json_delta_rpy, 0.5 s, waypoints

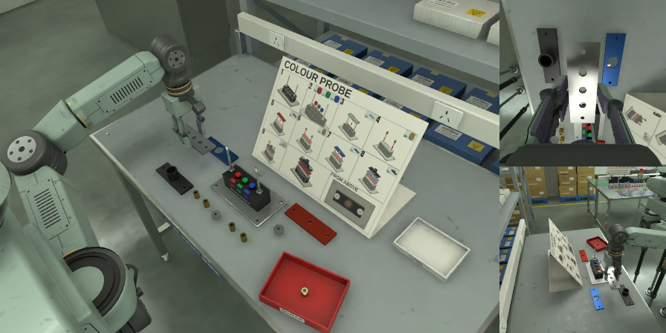R 638 332 135, 0 0 -100, 100 -2 0, 44. Base. Camera 267 -413 820, 41 56 -72, 73 -67 -11

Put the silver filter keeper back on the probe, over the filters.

{"arm": {"position": {"x": 10.9, "y": -94.5, "z": 70.9}, "rotation": {"roll": -0.2, "pitch": 0.3, "yaw": -0.1}, "grip": 0.32}, "base": {"forward": -0.5, "left": 0.2, "turn_left": 0.0}}
